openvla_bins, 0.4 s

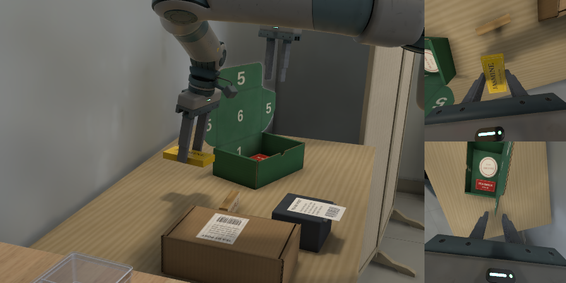R 197 -203 1690, -8 97 24, -75 -22 62, 40. L -57 30 1351, -18 91 38, -50 25 -83, 57. Base. Camera 573, 3 -95 -31

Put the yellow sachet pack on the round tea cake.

128 128 128 128 128 128 79 167 118 164 127 152 136 107 128 128 128
